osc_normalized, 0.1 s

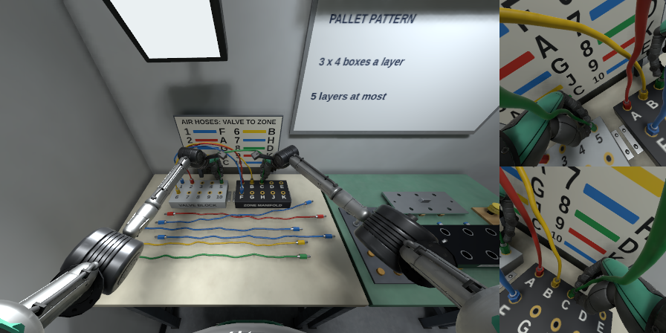R 637 -65 89, -2 18 -98, 100 8 -1, 7, tips 15 35 124, 24 56 126, 6 58 125, -10 41 63, -21 40 56. L 636 139 91, -2 -19 -98, -100 8 1, 4, tips 15 -36 124, 24 -54 125, 7 -56 125, -10 -41 62, -22 -40 57. Base. Head 0 40. Camera 91 0 616, 76 0 -65, 0 -100 0

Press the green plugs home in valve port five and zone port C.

[-0.044, -0.034, 0.031, -0.013, 0.000, -0.001, 0.63, 0.000, 0.000, 0.000, -0.010, 0.023, 0.001, 0.000, 0.000, 0.000, 0.000, 0.000, 0.000, 0.000, 0.000, 0.000, -0.040, 0.035, 0.034, 0.025, -0.002, 0.000, 0.60, 0.000, 0.000, 0.000, -0.010, 0.005, -0.006, 0.000, 0.000, 0.000, 0.000, 0.000, 0.000, 0.000, 0.000, 0.000, 0.000, 0.000, 0.000, 0.000, 0.000]
